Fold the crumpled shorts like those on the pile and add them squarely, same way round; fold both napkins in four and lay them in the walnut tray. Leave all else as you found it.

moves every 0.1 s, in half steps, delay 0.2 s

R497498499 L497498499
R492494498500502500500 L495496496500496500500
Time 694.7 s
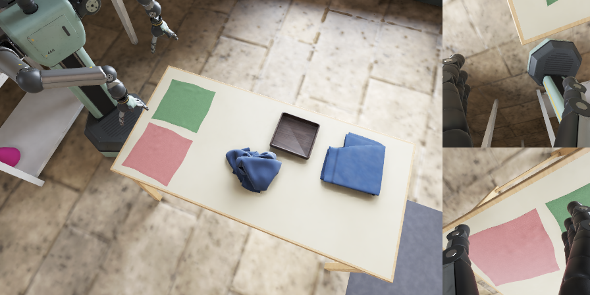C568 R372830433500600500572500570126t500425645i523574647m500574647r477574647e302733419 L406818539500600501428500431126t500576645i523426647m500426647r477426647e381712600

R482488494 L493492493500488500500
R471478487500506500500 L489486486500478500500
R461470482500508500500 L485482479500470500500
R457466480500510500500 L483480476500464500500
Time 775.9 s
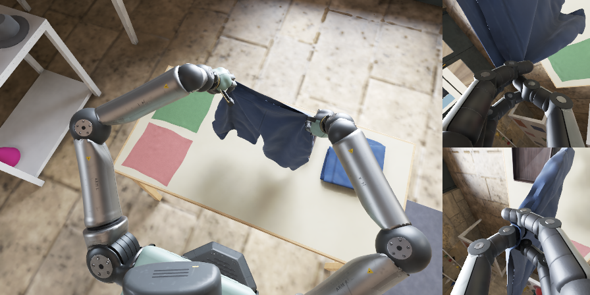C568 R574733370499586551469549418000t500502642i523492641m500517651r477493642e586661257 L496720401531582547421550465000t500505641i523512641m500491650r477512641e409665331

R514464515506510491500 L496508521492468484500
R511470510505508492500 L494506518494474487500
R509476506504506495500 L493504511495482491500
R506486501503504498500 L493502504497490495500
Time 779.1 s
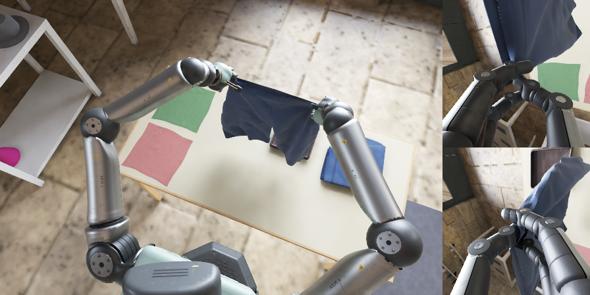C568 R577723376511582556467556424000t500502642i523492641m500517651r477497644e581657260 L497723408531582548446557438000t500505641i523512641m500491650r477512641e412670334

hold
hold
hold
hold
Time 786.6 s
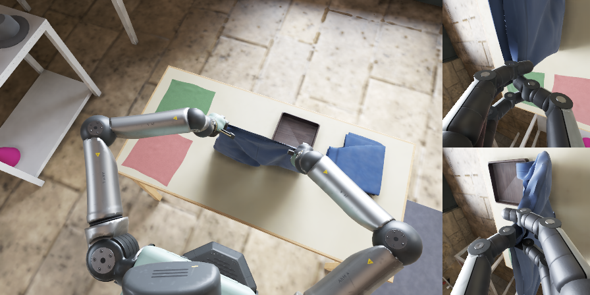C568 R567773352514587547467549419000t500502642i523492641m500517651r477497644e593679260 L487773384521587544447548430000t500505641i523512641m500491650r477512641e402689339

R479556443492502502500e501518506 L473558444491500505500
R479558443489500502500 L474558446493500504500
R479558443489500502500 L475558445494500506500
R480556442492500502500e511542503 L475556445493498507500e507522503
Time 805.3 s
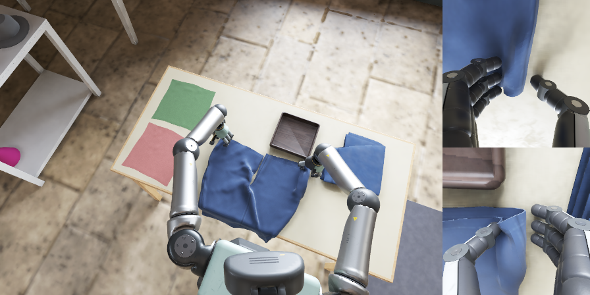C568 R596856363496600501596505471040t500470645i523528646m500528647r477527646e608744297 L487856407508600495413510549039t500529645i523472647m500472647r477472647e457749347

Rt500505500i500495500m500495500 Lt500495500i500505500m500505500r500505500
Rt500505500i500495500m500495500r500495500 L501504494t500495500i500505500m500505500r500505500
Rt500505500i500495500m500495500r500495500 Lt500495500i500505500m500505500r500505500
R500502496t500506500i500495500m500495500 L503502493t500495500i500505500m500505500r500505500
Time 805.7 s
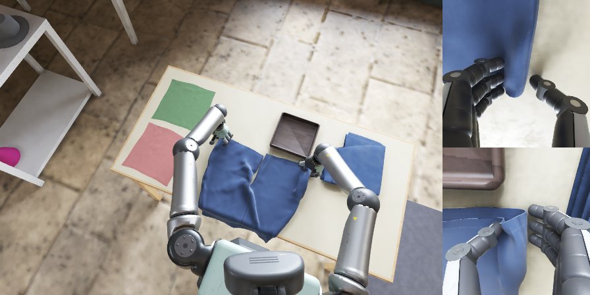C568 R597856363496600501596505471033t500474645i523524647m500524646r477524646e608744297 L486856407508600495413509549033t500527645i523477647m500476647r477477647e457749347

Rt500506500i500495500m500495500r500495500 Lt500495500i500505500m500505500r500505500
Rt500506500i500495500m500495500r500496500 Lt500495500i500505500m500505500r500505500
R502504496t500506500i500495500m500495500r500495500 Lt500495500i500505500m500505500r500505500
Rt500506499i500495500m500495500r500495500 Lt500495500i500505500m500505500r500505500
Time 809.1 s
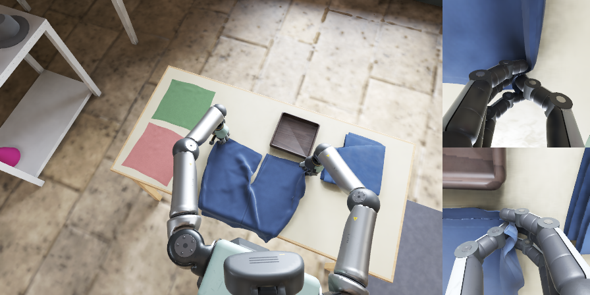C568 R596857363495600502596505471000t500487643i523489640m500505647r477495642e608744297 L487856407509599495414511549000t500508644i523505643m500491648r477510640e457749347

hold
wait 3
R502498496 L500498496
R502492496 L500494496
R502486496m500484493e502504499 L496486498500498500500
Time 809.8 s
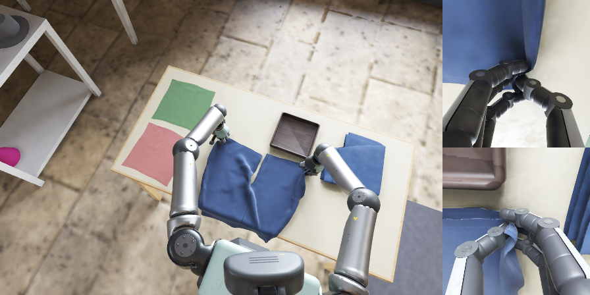C568 R596857363495600502596505471000t500487643i523489640m500505647r477495642e608744297 L487856407509599495414511549000t500508644i523505643m500491648r477510640e457749347

R504478495500502500500t500518491e505504497 L493478500500496500500
R507476493r500497499 L491476501i500504498
R510480496500502500500 L490480504500496500500
R515486498500506500500i500499500 L486488508500494500500
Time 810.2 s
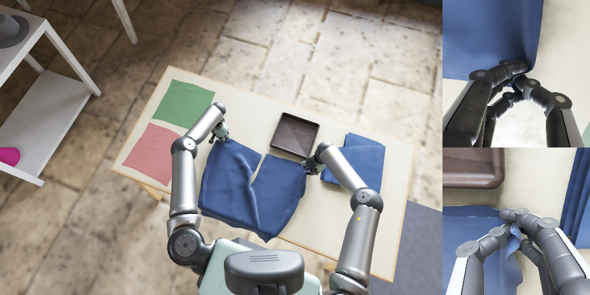C568 R597853363495600502595505470000t500490642i523489640m500506648r477494642e610744296 L486853407509599495413511548000t500507643i523505643m500491648r477510640e456747347

R516490499498506501500m500482492 L486496511500492500500
R516494499498506501500r500497498 L486500511500492500500
R516496499500506500500 L484498512501492502500
R516496499502506499500 L483496510501492502500
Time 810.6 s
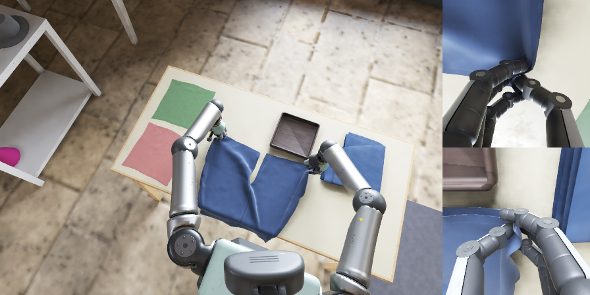C568 R600851363495600501594505467000t500490642i523489640m500506648r477494642e612742295 L483852410510599495411511543000t500507643i523506643m500491648r477510640e456747347

R516496499502506499500 L485498509500490500500
R513498499r500497499 L488504507
R508502498 L491510505
R505504497 L494512501503500501500
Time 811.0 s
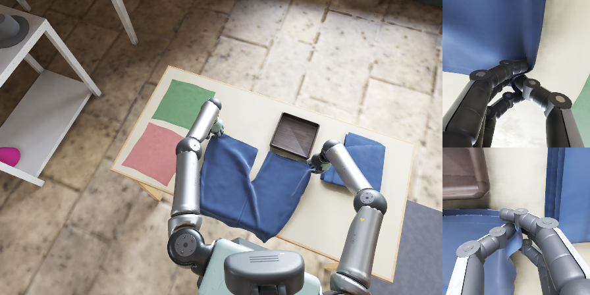C568 R603850364495600502593505463000t500490642i523488640m500506648r477493642e612742295 L479852414510599495408511537000t500507643i523506643m500491648r477510640e460749347

R503504498t500516492 L499508498
hold
hold
hold
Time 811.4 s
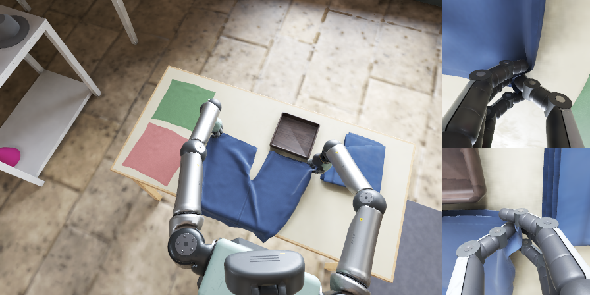C568 R604851364496600502593505463000t500491642i523488640m500506648r477493642e612743295 L478855415510599496408510537000t500507643i523506643m500491648r477510640e464753347

hold
Rt500516491
L499498491
L498498489
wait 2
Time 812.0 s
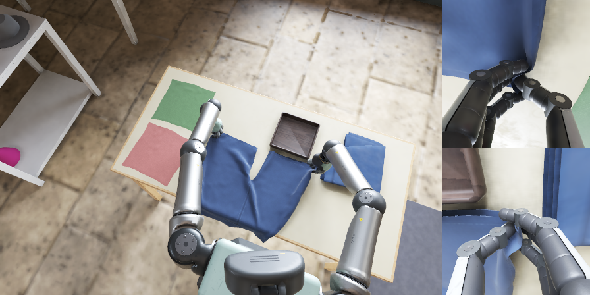C568 R604851364496600502593505463000t500491642i523488640m500506648r477493642e612743295 L478855415510599496408510537000t500507643i523506643m500491648r477510640e463753347

hold
L499496494t500482489i500503498m500519492r500499501
L499494494t500491494i500494501m500510495r500490503
L499494494t500510500i500481503m500493498r500473506
L499494494t500524502i500468504m500484498r500470505
L499494494t500527503i500474503m500485499r500467504
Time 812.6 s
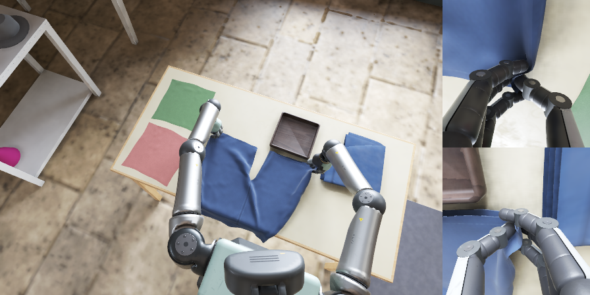C568 R604851364496600502593505463000t500491642i523488640m500506648r477493642e612743295 L478854415510599496408510537000t500506643i523505643m500490648r477508641e462752347

L499494494t500519502i500482501m500484500r500479501
Lt500509500i500490500m500491500r500489500
L499494494i500495500
Lt500501500
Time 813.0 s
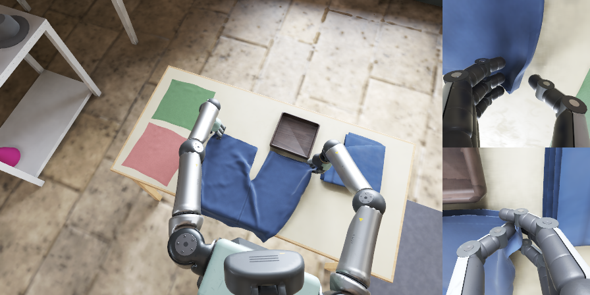C568 R604851364496600502593505463000t500491642i523488640m500506648r477493642e612743295 L477854415510599496408510537036t500528645i523475647m500475647r477473647e462752347

L499494494
hold
L498494492
hold
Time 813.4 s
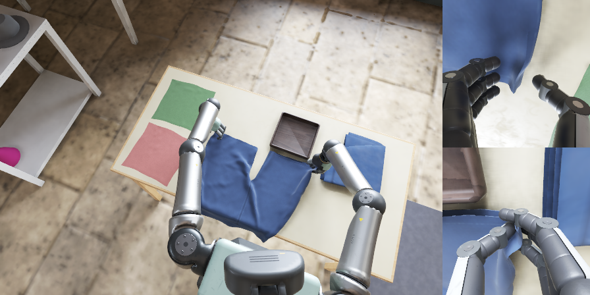C568 R604851364496600502593505463000t500491642i523488640m500506648r477493642e612743295 L477853415510599496408510537044t500532645i523471647m500470647r477470646e462752347

L499490494
L501476494
L502456492
L503434486
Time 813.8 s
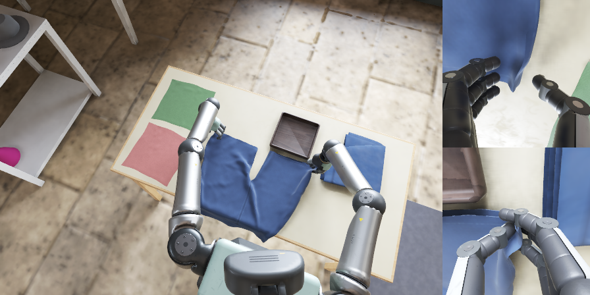C568 R604851364496600502593505463000t500491642i523488640m500506648r477493642e612743295 L477852415510599496408510537044t500532645i523471647m500470647r477470646e462751347

L507420477499502503500
L520426457500504504500
L532442438501504506500
L538450428
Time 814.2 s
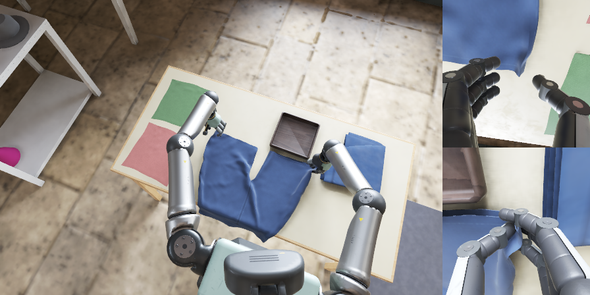C568 R604851364496600502593505463000t500491642i523488640m500506648r477493642e612743295 L478838413508600497408509538044t500532645i523471647m500470647r477470646e453741347

L540460424500504504500e466472490
L543468422500504504500e474476492
L545472421e487474494
L545474421499502503500e495470496
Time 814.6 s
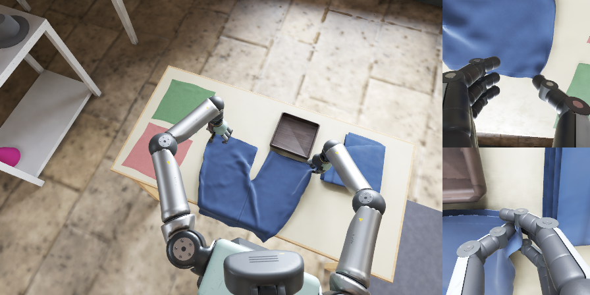C568 R604851364496600502593505463000t500491642i523488640m500506648r477493642e612743295 L486829397505600498409505541044t500532645i523471647m500470647r477470646e440732345

L544478419500504504500e502480499
L543482422e506490501
L546486418499504503500e515478502
L544490419499504503500e524476504
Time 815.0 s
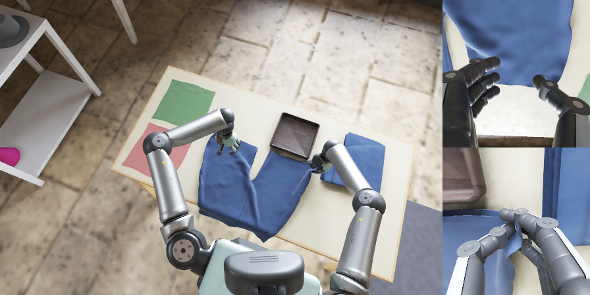C568 R604851364496600502593505463000t500491642i523488640m500506648r477493642e612743295 L496824380502600499410502543044t500532645i523471647m500470647r477470646e436727343

L544492419499504503500e525488506
L545496416501504502500e526498508
L541498418500504500500e530498507
L540498417498504501500e531500509
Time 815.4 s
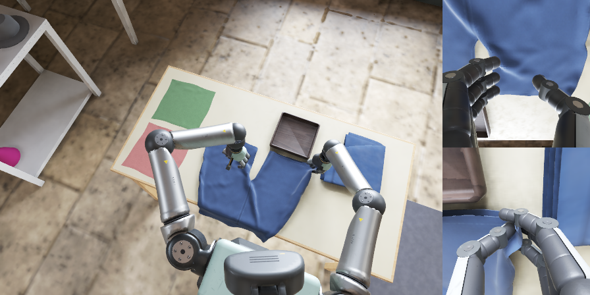C568 R604851364496600502593505463000t500491642i523488640m500506648r477493642e612743295 L505822363500600500411500545044t500532645i523471647m500470647r477470646e439723343

L540498417500504500500e540492508
L540500417499504498500e548482506
L538498418499504498500e548486506
L537498416498504501500e554496507
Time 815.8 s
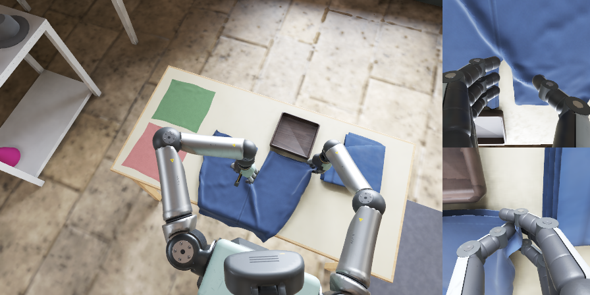C568 R604851364496600502593505463000t500491642i523488640m500506648r477493642e612743295 L514822345500600500412500548044t500532645i523471647m500470647r477470646e446721345

L538498418498504501500e556500508
L541498418500506500500e563502506
L544498419e570504504
R500498496 L547500420499504498500e573504500
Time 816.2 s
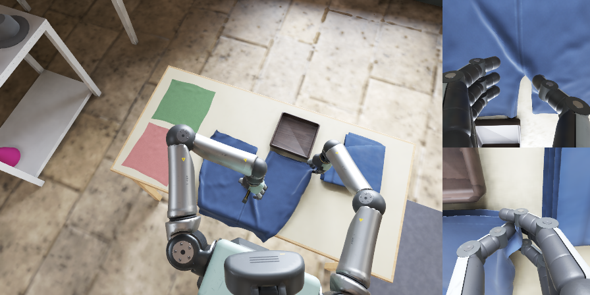C568 R604851364496600502593505463000t500491642i523488640m500506648r477493642e612743295 L522822327500600500414500551044t500532645i523471647m500470647r477470646e457719346

L550498420497506499500
L552498424
L555500429500504500500
L560508433500506500500
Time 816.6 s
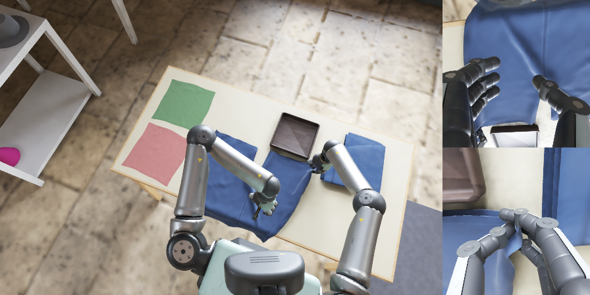C568 R604851364495600502593505463000t500491642i523488640m500506648r477493642e612743295 L533822310500600499416500554044t500532645i523471647m500470647r477470646e474719346

L560518437500506500500
L560530444500506500500
L558538450e575530473
L548534459499504498500e560524472
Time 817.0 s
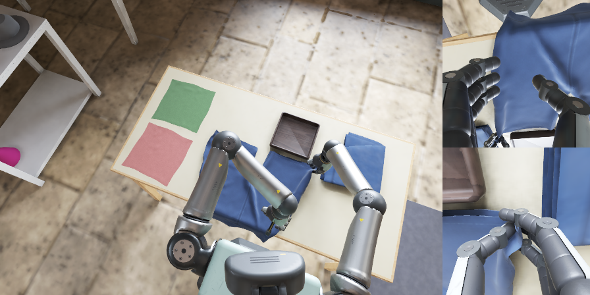C568 R604851364495600502593505463000t500491642i523488640m500506648r477493642e612743295 L546825296499600500418500557044t500532645i523471647m500470647r477470646e495723341

L533524473501504497500
L515514486
hold
hold
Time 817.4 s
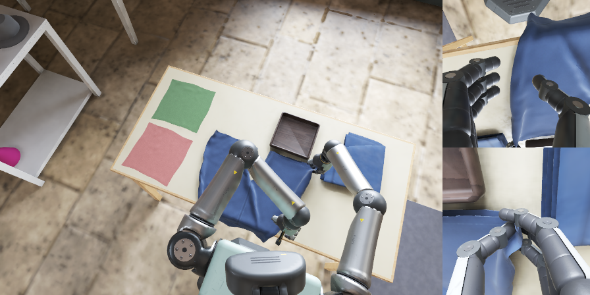C568 R604851364495600502593505463000t500491642i523488640m500506648r477493642e612743295 L556832289500600500420500560044t500532645i523471647m500470647r477470646e509728335

hold
hold
L498498501
L498498504
hold
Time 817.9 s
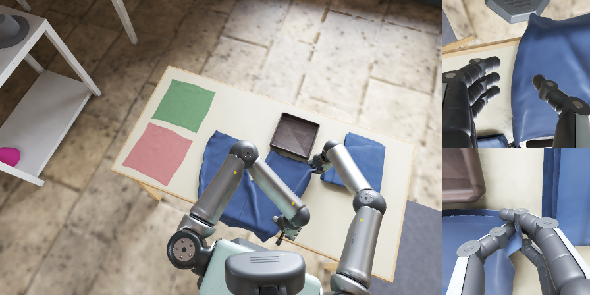C568 R604851364495600502593505463000t500491642i523488640m500506648r477493642e612743295 L556832289500600500420500560044t500532645i523471647m500470647r477470646e509729335

hold
hold
L497510499500502500500t500496500i500503500m500503500r500503500
L497520499i500504500m500505500r500505500
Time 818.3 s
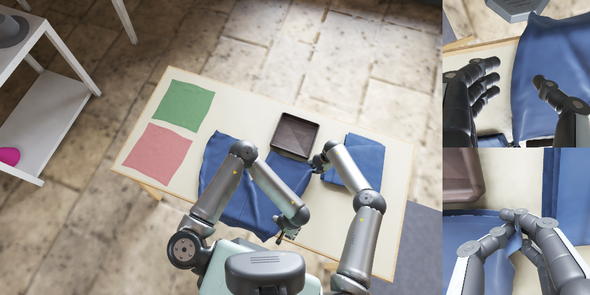C568 R604851364495600502593505463000t500491642i523488640m500506648r477493642e612743295 L556832290500600500420500560044t500532645i523471647m500470647r477470646e509728335

L497532499500504500500i500501500m500501500r500501500
L497542499500506500500t500490497i500505499m500505499r500504499
L500546500500506500500t500499500i500501500m500501500r500500501
L498546501500506500500t500494499i500503500m500503500r500503500
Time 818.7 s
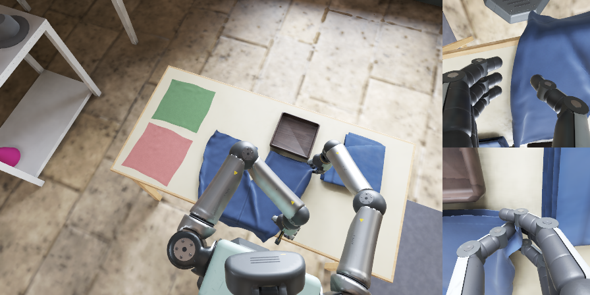C568 R604851364495600502593505463000t500491642i523488640m500506648r477493642e612743295 L555836290500600500421500561038t500529645i523473647m500473647r477473646e509731335

L498544501502506499500t500503501i500499500m500500501r500501500
L499544498502506499500r500501500
L497536499i500499500m500499500
L497524499499504498500
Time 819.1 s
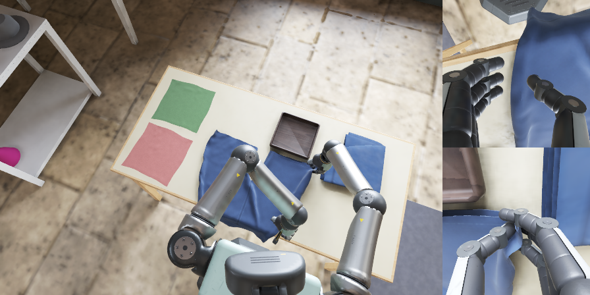C568 R604851364495600502593505463000t500491642i523488640m500506648r477493642e612743295 L555847290500600500424500565031t500524644i523475646m500475647r477475646e511738335

L497512499
L497502499500500500500
hold
hold
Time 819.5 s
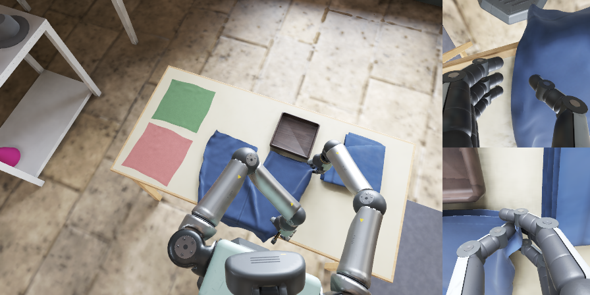C568 R604851364495600502593505463000t500491642i523488640m500506648r477493642e612743295 L555853290500600499426500567035t500527645i523474646m500474647r477475647e511743334

hold
L499500498
L499502498
L499504498
L499504498
L499504498
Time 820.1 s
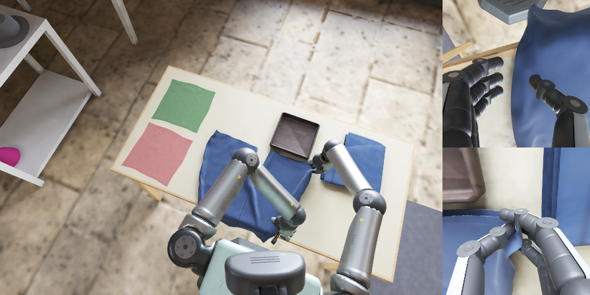C568 R604851364495600502593505463000t500491642i523488640m500506648r477493642e612743295 L555853290500600500426500567035t500527645i523474646m500474647r477475647e511743334

L497504499
L497504499
hold
L499502498
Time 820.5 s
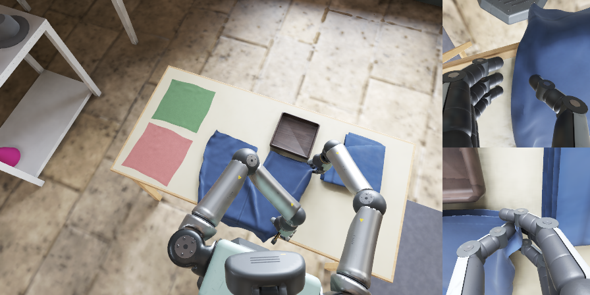C568 R604851364495600502593505463000t500491642i523488640m500506648r477493642e612743295 L555854290500600500426500567035t500527645i523474646m500474647r477475647e511744334

L499504498
L499504498
L499504498
L496504498
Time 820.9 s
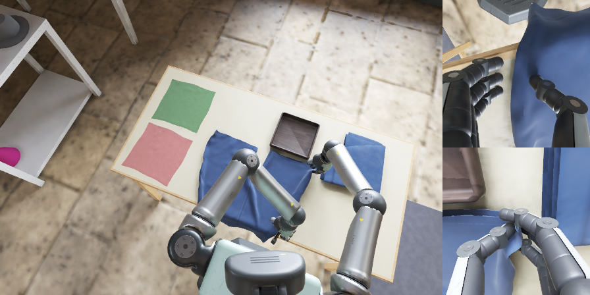C568 R604851364495600502593505463000t500491642i523488640m500506648r477493642e612743295 L556855290500600500426500567035t500527645i523474646m500474647r477475647e511744334

L496504498
L499504498
L499504498
hold
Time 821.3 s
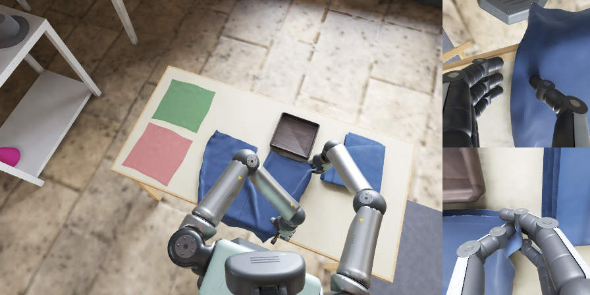C568 R604851364495600502593505463000t500491642i523488640m500506648r477493642e612743295 L555856290500600500426500567035t500527645i523474646m500474647r477475647e511745334

hold
Lt500497500i500503500m500503500r500503500
Lt500496500i500504500m500505500r500505500
L499502498i500504500m500505500r500505500
Lt500496500i500504500m500505500r500505500
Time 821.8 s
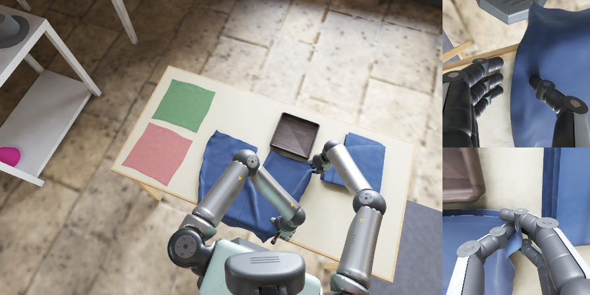C568 R604851364495600502593505463000t500491642i523488640m500506648r477493642e612743295 L555856290499600500426499567034t500527644i523475646m500475647r477475647e512745333

Lt500496500i500504500m500505500r500505500
Li500504500m500505500r500505500
Lt500496500i500504500m500505500r500505500
Li500504500m500505500r500505500
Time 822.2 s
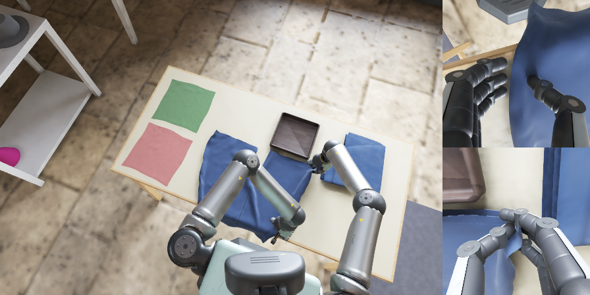C568 R604851364495600502593505463000t500491642i523488640m500506648r477493642e612743295 L555856290499600500426499567025t500523644i523480646m500481647r477481647e511745333

Lt500496500i500504500m500505500r500505500
Li500504501m500505500r500505500
Lt500496501i500504501m500505500r500505500
Li500505500m500505500r500505500
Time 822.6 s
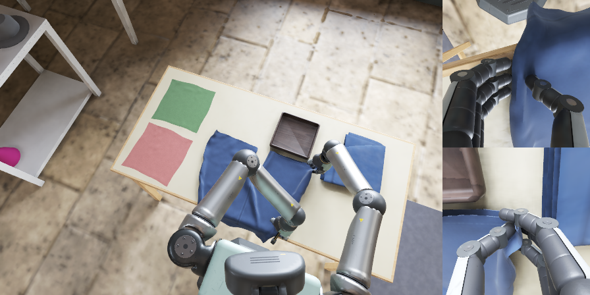C568 R604851364495600502593505463000t500491642i523488640m500506648r477493642e612743295 L555856290499600500426499567017t500521644i523485646m500487647r477487647e511745334

Lt500501501i500506500m500505500r500505500
Lt500501500i500506500m500505500r500506500
L501502497i500506500m500505500r500506500
Lt500501500i500507500m500506500r500506500
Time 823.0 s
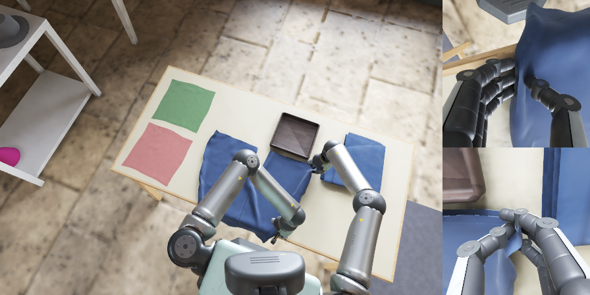C568 R604851364495600502593505463000t500491642i523488640m500506648r477493642e612743295 L555856290499600500426499567010t500520645i523490647m500492647r477493647e511745334

Li500507500
Lt500494498i500503498m500503498r500503498
Lt500484495i500507496m500506496r500507496
Lt500476490i500510494m500510494r500511494
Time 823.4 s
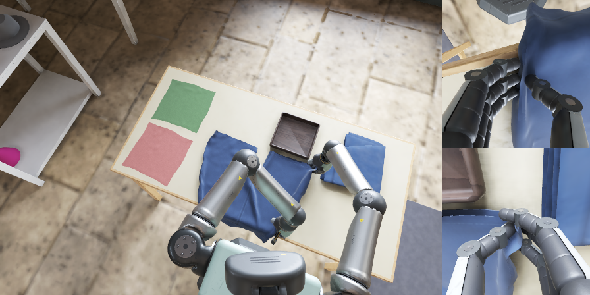C568 R604851364495600502593505463000t500491642i523488640m500506648r477493642e612743295 L555856290499600500426500567005t500521645i523497648m500498647r477499647e511745334

L498502497t500477490i500510495m500511495r500510495
L498502497t500479490r500508496
Lm500514494
Lt500480490
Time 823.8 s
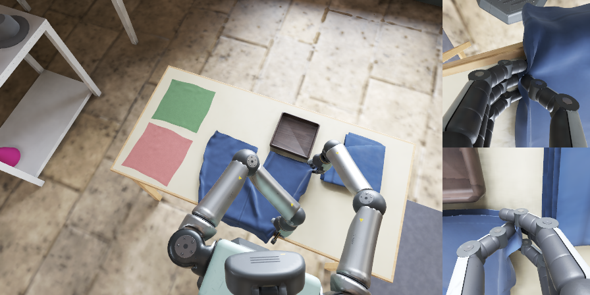C568 R604851364495600502593505463000t500491642i523488640m500506648r477493642e612743295 L555856290499600500426500567000t500515644i523505643m500497646r477506643e511745334

hold
L499504498
hold
L499502498
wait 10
R499484498 L498496497500498500500
R497466499 L496486498500496500500
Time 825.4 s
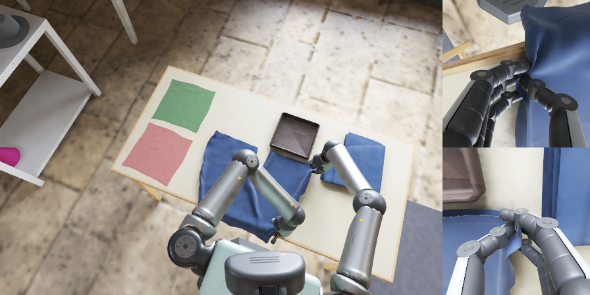C568 R604851364495600502593505463000t500491642i523488640m500506648r477493642e612743295 L555856290500600500426500567000t500513643i523507642m500496647r477507643e511745334

R493448500 L494474499502492499500m500516492
R491436501 L493466500502490499500i500503499m500517492
R489430502500502500500 L489462502499490498500
R483432503501502502500 L487460501499490498500
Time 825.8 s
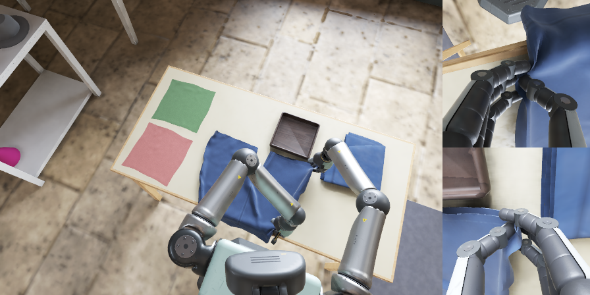C568 R604845364495600502593505463000t500491642i523488640m500506648r477493643e613739295 L555854291500600500423500564000t500512643i523508642m500495648r477507643e511744334

R478436506502500503500 L485460502500488500500
R473436510504500502500 L484462505501488502500
R467440511506500501500 L482464504500488500500
R463442513506500501500 L479464504500488500500
